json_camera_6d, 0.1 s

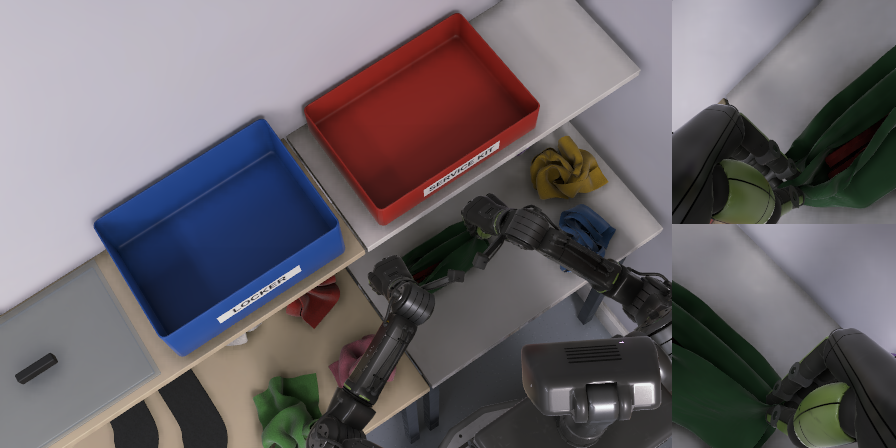R 296 16 1990, 9 35 93, -65 -69 32, 0, tips 15 40 124, 21 52 126, 4 48 126, -13 47 122, -27 49 110. L 130 127 1970, 10 37 92, 43 82 -38, 0, tips 15 -35 125, 22 -50 125, 3 -48 126, -13 -47 122, -28 -49 110. Base. Camera 1932, -10 -37 -92
{"right": {"position": [0.296, 0.016, 1.990], "rotation": [-0.752, 0.636, -0.170, -0.653, -0.686, 0.320], "gripper": 0.000, "thumb": [0.015, 0.040, 0.124], "index": [0.021, 0.052, 0.126], "middle": [0.004, 0.048, 0.126], "ring": [-0.013, 0.047, 0.122], "little": [-0.027, 0.049, 0.110]}, "left": {"position": [0.130, 0.127, 1.970], "rotation": [0.898, -0.434, 0.078, 0.429, 0.820, -0.378], "gripper": 0.000, "thumb": [0.015, -0.035, 0.125], "index": [0.022, -0.050, 0.125], "middle": [0.003, -0.048, 0.126], "ring": [-0.013, -0.047, 0.122], "little": [-0.028, -0.049, 0.110]}, "base": [0.000, 0.000, 0.000]}

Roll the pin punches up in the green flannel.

{"right": {"position": [0.296, 0.016, 1.983], "rotation": [-0.752, 0.637, -0.170, -0.653, -0.686, 0.320], "gripper": 0.000, "thumb": [0.020, 0.073, 0.107], "index": [0.019, 0.031, 0.116], "middle": [0.005, 0.037, 0.120], "ring": [-0.013, 0.047, 0.122], "little": [-0.027, 0.049, 0.110]}, "left": {"position": [0.131, 0.127, 1.964], "rotation": [0.898, -0.434, 0.078, 0.429, 0.820, -0.378], "gripper": 0.000, "thumb": [0.020, -0.072, 0.107], "index": [0.019, -0.030, 0.116], "middle": [0.005, -0.038, 0.120], "ring": [-0.013, -0.047, 0.122], "little": [-0.028, -0.049, 0.110]}, "base": [0.000, 0.000, 0.000]}
